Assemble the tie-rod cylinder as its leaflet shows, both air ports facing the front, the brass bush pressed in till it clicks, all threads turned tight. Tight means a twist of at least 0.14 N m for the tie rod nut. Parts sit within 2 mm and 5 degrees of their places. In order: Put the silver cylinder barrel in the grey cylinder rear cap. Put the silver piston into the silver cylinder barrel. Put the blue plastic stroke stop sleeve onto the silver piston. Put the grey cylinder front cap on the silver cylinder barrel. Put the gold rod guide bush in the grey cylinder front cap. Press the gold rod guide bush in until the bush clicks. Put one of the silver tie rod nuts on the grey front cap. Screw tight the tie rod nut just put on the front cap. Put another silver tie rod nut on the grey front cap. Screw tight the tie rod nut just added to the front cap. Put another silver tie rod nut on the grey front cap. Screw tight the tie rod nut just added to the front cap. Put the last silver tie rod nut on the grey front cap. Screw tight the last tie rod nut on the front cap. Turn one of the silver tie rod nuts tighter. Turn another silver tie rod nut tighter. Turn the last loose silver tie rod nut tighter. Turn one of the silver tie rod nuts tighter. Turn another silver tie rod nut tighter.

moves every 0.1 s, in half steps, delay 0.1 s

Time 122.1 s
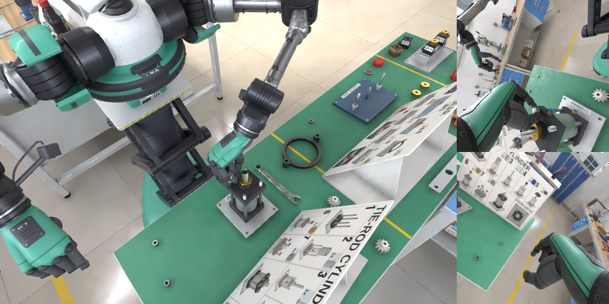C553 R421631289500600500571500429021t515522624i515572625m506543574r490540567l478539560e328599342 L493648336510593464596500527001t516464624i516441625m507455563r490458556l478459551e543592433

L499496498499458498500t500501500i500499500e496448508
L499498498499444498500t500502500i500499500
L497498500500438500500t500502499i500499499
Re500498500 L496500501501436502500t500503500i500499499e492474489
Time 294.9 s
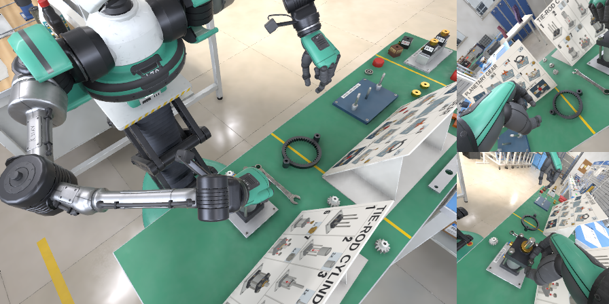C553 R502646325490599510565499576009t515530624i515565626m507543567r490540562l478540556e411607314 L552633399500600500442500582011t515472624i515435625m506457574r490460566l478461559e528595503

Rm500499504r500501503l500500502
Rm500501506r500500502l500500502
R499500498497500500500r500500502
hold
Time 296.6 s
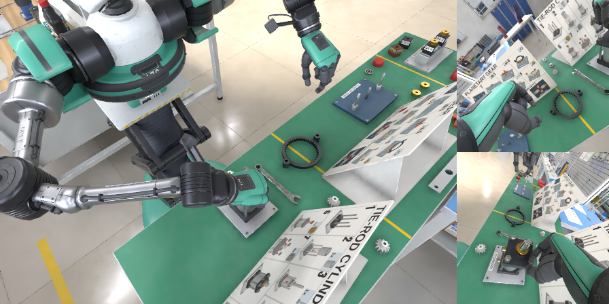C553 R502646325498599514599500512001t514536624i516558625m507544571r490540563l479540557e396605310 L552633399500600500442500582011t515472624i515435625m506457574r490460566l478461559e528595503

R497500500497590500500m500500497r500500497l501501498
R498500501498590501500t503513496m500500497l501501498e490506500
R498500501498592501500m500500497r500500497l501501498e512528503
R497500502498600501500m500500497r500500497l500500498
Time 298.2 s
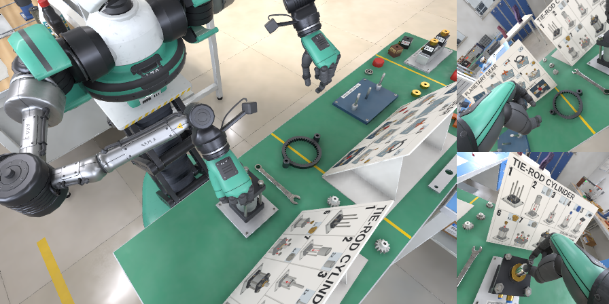C553 R502646325511599508555501417003t516535624i515560626m507545563r490542556l478541551e402604311 L552633399500600500442500582011t515472624i515435625m506457574r490460566l478461559e528595503

R499498498503396498500t500497500i500501500
R502498499503398498500t500497500i500501499e454492494
R502500499503402498500t500497500i500501499
R503498498503404498500
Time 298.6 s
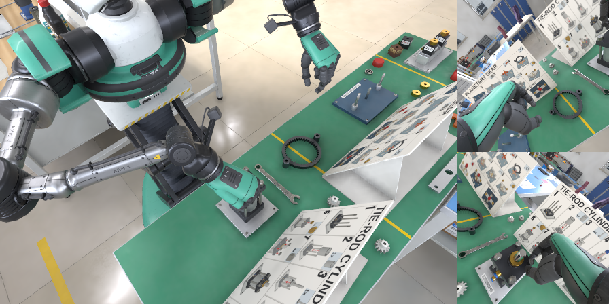C553 R502646325502599513597501477007t515532624i515563625m507545563r490541556l478541551e392604310 L552633399500600500442500582011t515472624i515435625m506457574r490460566l478461559e528595503

R503498498503404498500
R502498499503400498500m500500502r500500502l500499501
R502498499503400498500t500499500m500498507r500498503l500499503e567512513
R503498500503406498500m500499505r500499506
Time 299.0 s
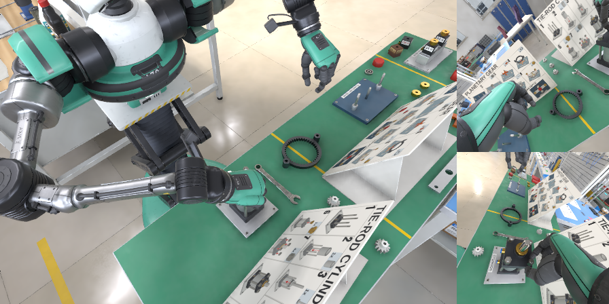C553 R502646324492599512584500555008t515531624i515564625m507544567r490540559l478540553e402607311 L552632399500600500442500582011t515472624i515435625m506457574r490460566l478461559e528595503

R503496500502420496500
R501500502502452499500m499500502l500500502
Rr500500503
hold
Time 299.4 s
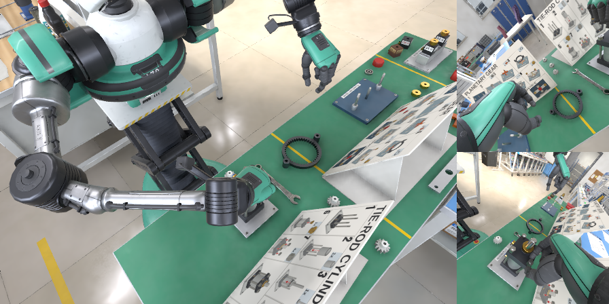C553 R502646325489599510564499577009t515530624i515564625m506544569r490540563l478540555e412608315 L552633399500600500442500582011t515472624i515435625m506457574r490460566l478461559e528594503

Rm500500502r500500502l500500502
Rm500500502r500500502
Rm500500502
Rm500500502l500500502
Rm500500502
Rt500502500i500498500m500500503l501499503
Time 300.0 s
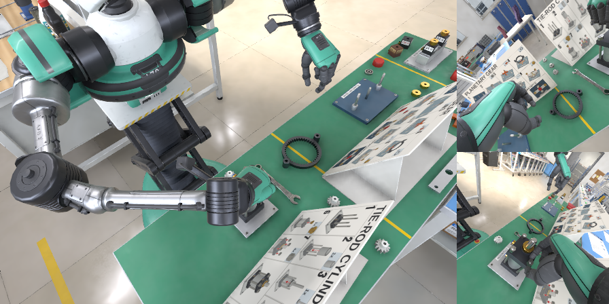C553 R502646325489599510565499576008t515530624i515564625m506543572r490540566l478540558e412608314 L552633399500600500442500582011t515472624i515435625m506457574r490460566l478461559e528594503

R500502500500498500500t500504500i500497500
Ri500497500l501499501
R501502502t499504500i500496500
Rt499503500i500496500
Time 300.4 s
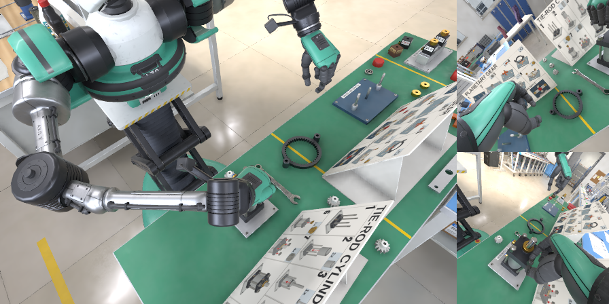C553 R502646325489599510564499577003t515534624i515561625m506543574r490540566l479539560e413608315 L552633399500600500442500582011t515472624i515435625m506457574r490460566l478461559e528594503

Rt500503500i500501500
R501500502500504500500t501503499i501497499
R500500500498518501500t501508497i501492497m500500497r500501498l500500498
R498500501498538501500t501513495i502487495r500500497
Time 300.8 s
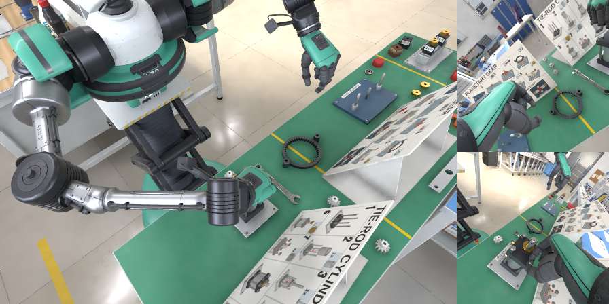C553 R502647325490599510571500571001t515535624i516559625m506544573r490540565l479539559e411608314 L552633399500600500442500582011t515472624i515435625m506457574r490460566l478461559e528594503

R497500500498572501500m500500497l501500497e427494479
R497500500497598500500t502513496i502488496m500500497r500500497
R496500501499602498500m500500497r500500497l501501497
R496500501500598500500m500500497
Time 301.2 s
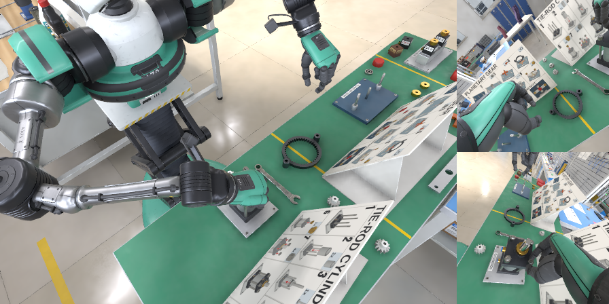C553 R502646325497599513598500519001t515536624i516559625m506544570r490540562l479539556e396606310 L552633399500600500442500582011t515472624i515435625m506457574r490460566l478461559e528595503

R498502501500596500500m500500497r500500497l500500498
R500502503498594501500m500500497l500500498e494518502
R497502502498596501500
R497502502497606502500m500500497r500501497l500501498
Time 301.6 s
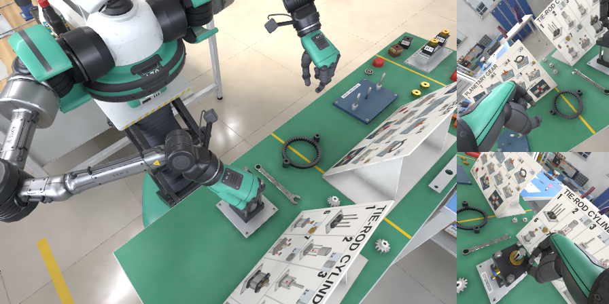C553 R502646325507599513587500451000t514536624i516559625m507544566r490540559l479540553e393607310 L552633399500600500442500582011t515472624i515435625m506457574r490460566l478461559e528595503

R498500501497606502500
R498500501497592502500e571498512
R498500501497568502500m500501498r499501499l500501499
R498498501497536502500
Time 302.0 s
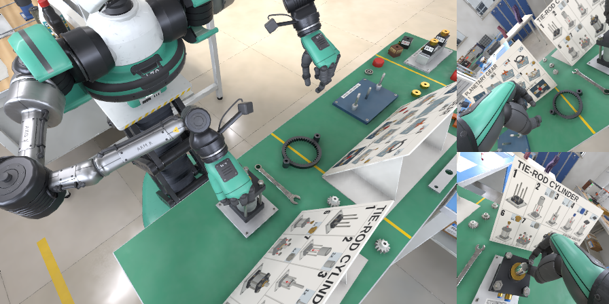C553 R502646325514599506539500408001t515536624i516559625m507544564r490541557l479541552e406607312 L552633399500600500442500582011t515472624i515435625m506457574r490460566l478461559e528595503

hold
Rr500502499
hold
R500498500500496500500t501507498i501493498r500501500
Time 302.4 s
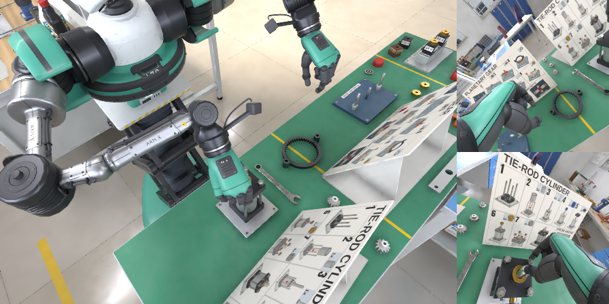C553 R502646325513599505535500406001t515536624i516559625m507545563r490543556l478542551e407607313 L552633399500600500442500582011t515472624i515435625m506457574r490460566l478461559e528595503

R498498501500486500500t500501500i500499500r500499500e486492495
R498498501501464502500t500499500i500501500
R500498500503428500500t500498500i500501500r500499500
R499500498504402499500t500498500i500501500
